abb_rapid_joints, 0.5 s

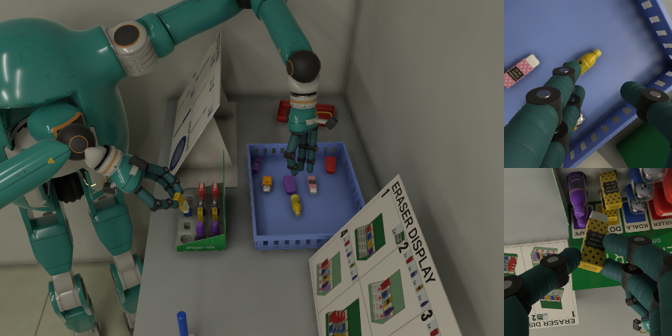R joints 79 20 -64 111 50 -63 -48, 367 207 142, 27 68 -68, -91 42 6, 15, tips 0 -14 145, 12 20 146, -12 17 145. L joints 77 115 -83 105 -71 59 -57, 381 526 138, 27 -7 -96, 44 -88 19, 31, tips 0 36 144, 12 -14 157, -12 -10 156. Torso joints 485. Base. Camera 1104 35 862, -68 34 -65, 43 90 2
T_ROB_R: MoveAbsJ [79.2,20.3,-63.8,111.0,49.6,-63.5,-48.3], vmax, fine, tool0;
T_ROB_R: g_MoveTo 15.2;
T_ROB_R: Set_thumb [0.0,-13.7,145.0];
T_ROB_R: Set_index [11.5,20.3,146.4];
T_ROB_R: Set_middle [-11.5,16.8,145.3];
T_ROB_L: MoveAbsJ [76.9,114.5,-82.5,105.3,-70.8,58.8,-57.0], vmax, fine, tool0;
T_ROB_L: g_MoveTo 30.7;
T_ROB_L: Set_thumb [0.0,35.9,143.8];
T_ROB_L: Set_index [11.5,-14.0,156.8];
T_ROB_L: Set_middle [-11.5,-9.8,156.0];
Set_torso [484.6];
Set_base [0.0,0.0,0.0];

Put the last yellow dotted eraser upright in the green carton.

T_ROB_R: MoveAbsJ [74.3,20.8,-75.5,117.1,29.1,-56.5,-57.7], vmax, fine, tool0;
T_ROB_R: g_MoveTo 0.6;
T_ROB_R: Set_thumb [0.0,-8.2,142.5];
T_ROB_R: Set_index [11.5,19.9,146.4];
T_ROB_R: Set_middle [-11.5,9.1,142.5];
T_ROB_L: MoveAbsJ [70.3,115.9,-86.4,93.1,-74.5,61.1,-117.2], vmax, fine, tool0;
T_ROB_L: g_MoveTo 31.5;
T_ROB_L: Set_thumb [0.0,36.9,143.8];
T_ROB_L: Set_index [11.5,-13.5,156.5];
T_ROB_L: Set_middle [-11.5,-11.5,156.1];
Set_base [0.1,0.0,0.0];
